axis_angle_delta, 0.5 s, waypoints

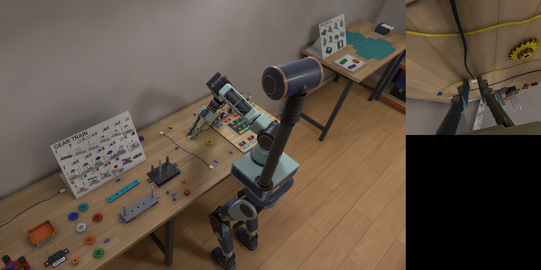R 512 56 25, 3 72 -69, -100 3 -2, 24. Base. Camera -468 1003 1384, 48 -52 -71, -66 -75 9

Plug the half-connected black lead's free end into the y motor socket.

position: -0.2 0.2 -0.4; rotation: -0.08 0.93 0.36 1.2; gripper: 0.0
base: 0.0 0.0 0.0
